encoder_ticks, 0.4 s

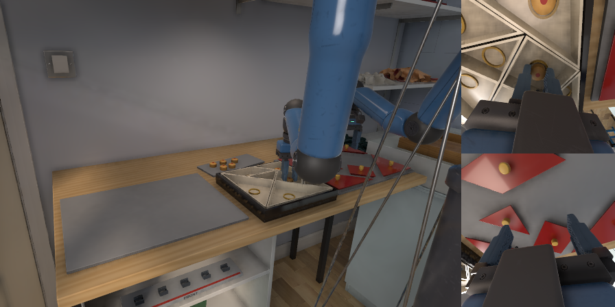R joints -2 18 91 0 -109 2, 540 -199 87, 0 0 -100, 0 -100 0, 94. L joints -19 0 105 0 -106 11, 411 99 40, -1 0 -100, -15 -99 0, 25. Torso joints 734. Base. Camera -404 554 438, 90 -27 -33, -28 -96 3
2025,2253,3078,2048,813,2071,94,1828,2046,3248,2050,844,2168,25,734,0,0,2048

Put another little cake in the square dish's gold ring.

2025,2253,3078,2048,813,2071,94,1825,2042,3244,2047,857,2170,30,734,0,0,2048
